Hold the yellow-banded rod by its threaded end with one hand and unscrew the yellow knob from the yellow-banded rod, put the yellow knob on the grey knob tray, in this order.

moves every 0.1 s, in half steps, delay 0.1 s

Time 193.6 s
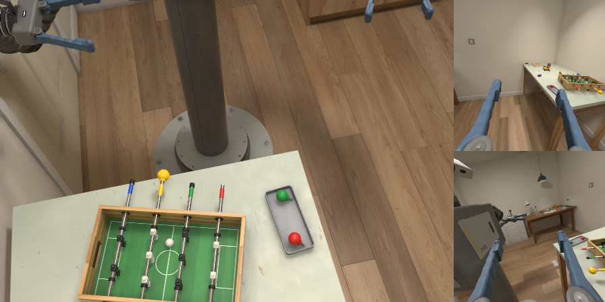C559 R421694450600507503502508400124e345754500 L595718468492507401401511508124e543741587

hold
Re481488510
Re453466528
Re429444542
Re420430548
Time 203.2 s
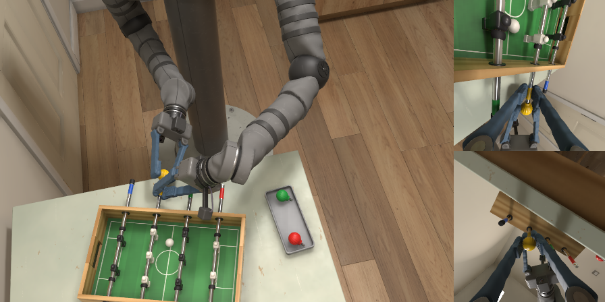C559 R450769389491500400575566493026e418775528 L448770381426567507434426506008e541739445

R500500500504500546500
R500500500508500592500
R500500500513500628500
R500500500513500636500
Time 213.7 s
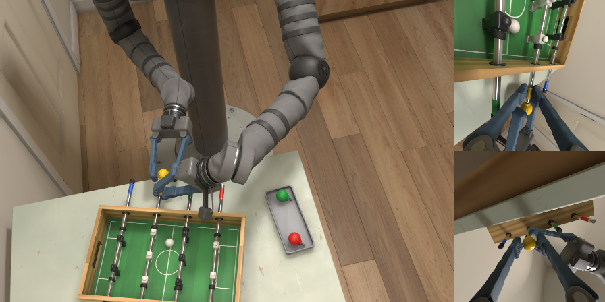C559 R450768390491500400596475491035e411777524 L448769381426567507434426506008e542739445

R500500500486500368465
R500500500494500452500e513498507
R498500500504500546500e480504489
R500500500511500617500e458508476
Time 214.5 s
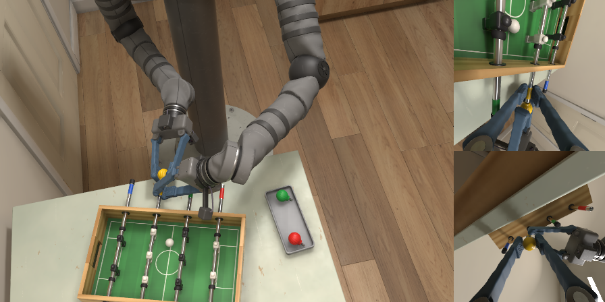C559 R450769390491500400597478491026e410777524 L448769381426567507434426506008e541739445

R500498498514500649500e453502463
R500500498514500649500e452500459
R500500498515500647500e452498457
R500500500515500647500e452496457
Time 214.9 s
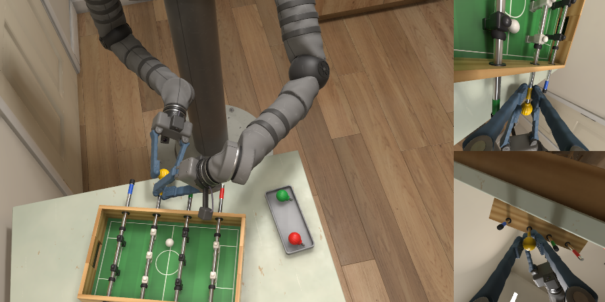C559 R450769390491500400578562493026e402777518 L448769381426567507434426506008e541739445

R500500500515500647500e453494455
R500500500514500649500e453492453
R500500498515500647500e456490451
R500500498515500647500e458486450
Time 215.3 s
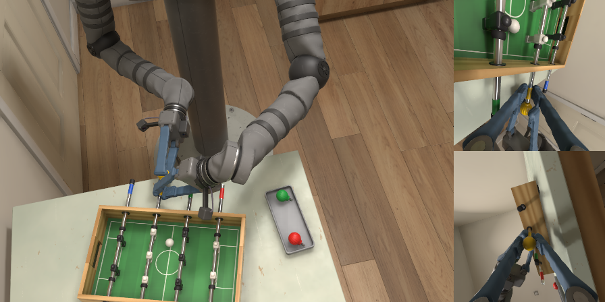C559 R450769390491500400500600500026e394776510 L448769381426567507434426506008e541739445

R500500498515500647500e458484448
R500500498516500647500e461482446
R500500498516500647500
R500500498516500647500
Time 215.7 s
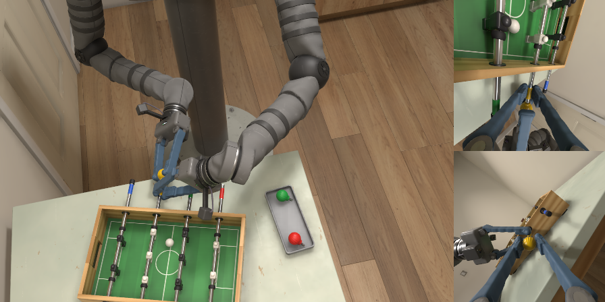C559 R450768390491500400422562507026e387773501 L448769381426567507434426506008e541739445

R500500498515498647500
R500500498515498647500
R500500498515498647500e470470440
R500500498514500649500e473468437
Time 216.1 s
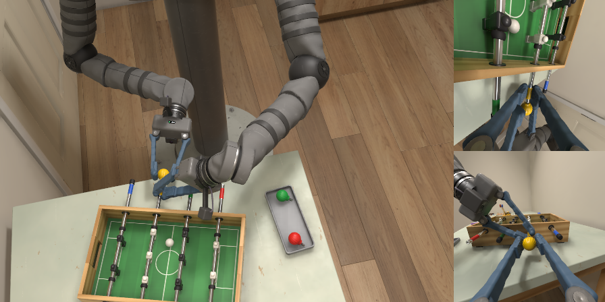C559 R450768390491500400403478509026e381770492 L448769381426567507434426506008e541739445

R500500498514500640500e477466439
R500500498509500598500
R500500498505498550500
hold
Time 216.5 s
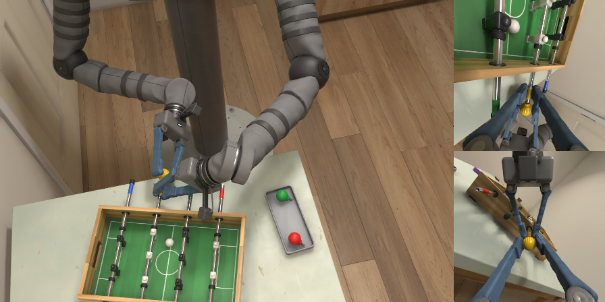C559 R450769390490500400450413505026e377765482 L448769381426567507433426506008e541739445

hold
hold
R500500500495500450510
R500500500492500400509
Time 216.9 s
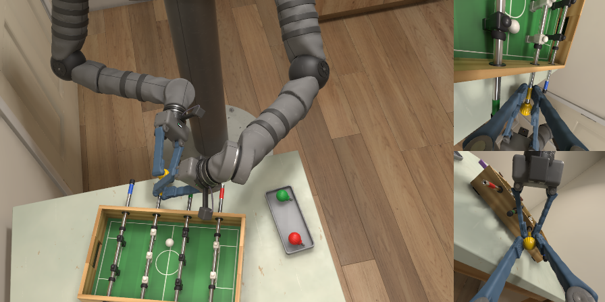C559 R450769390491500400456410504026e377764482 L448769381426567507434426506008e541739445

R500500500488500362500
R500500500487500354500
R500500500485500353500e527526555
R502500502485500353500e527524553
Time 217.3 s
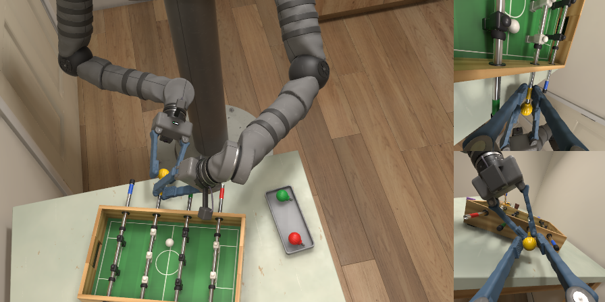C559 R450769390491500400409459508035e380769490 L448769381426567507434426506008e541739445

R500500502485500353500e530522552
R500500500485500353500e535522555
R500500500485500353500e537520555
R500500500485500353500e539518554
